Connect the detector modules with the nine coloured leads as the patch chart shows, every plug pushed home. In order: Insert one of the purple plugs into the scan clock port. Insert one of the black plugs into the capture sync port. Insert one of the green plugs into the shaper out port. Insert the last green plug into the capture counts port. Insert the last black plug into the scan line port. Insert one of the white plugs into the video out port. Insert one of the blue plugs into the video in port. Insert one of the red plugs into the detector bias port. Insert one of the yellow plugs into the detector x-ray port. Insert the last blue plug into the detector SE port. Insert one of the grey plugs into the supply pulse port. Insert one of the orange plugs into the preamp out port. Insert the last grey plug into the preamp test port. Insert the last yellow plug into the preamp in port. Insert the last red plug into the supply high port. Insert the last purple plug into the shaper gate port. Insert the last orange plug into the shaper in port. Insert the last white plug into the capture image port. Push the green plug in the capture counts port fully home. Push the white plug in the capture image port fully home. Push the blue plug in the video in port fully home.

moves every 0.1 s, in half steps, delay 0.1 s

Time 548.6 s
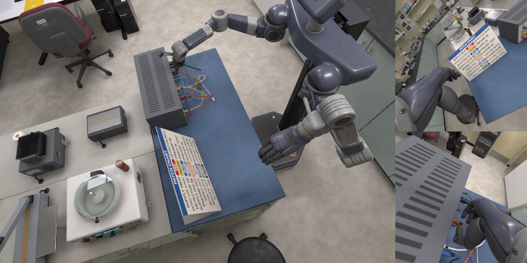C562 R435748486484596477482520596011t517528607i517566608m507543574r490540565l479539559e505699526 L546683325500600500596500526096t515512623i521394624m504394625r487393622l472396602e614695324

R555470480503460503500
R560482471505446504500
R561490467505436505500e524492542
R562498463504432507500e527496545
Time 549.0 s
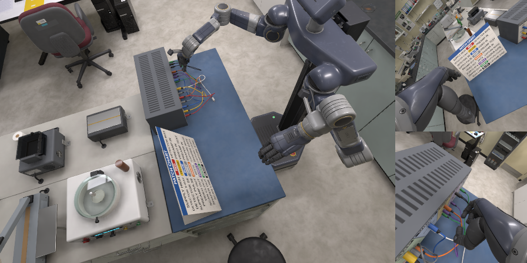C562 R447742482488596476455517588011t517528607i517566608m507543574r490541566l479539560e509696535 L546683325500600500596500526096t515512623i521394624m504394625r487393622l472396602e614695324

R562502463504432507500e528502543
R562506463502432507500
R562510463502430507500
R562512463500430508500e532520542
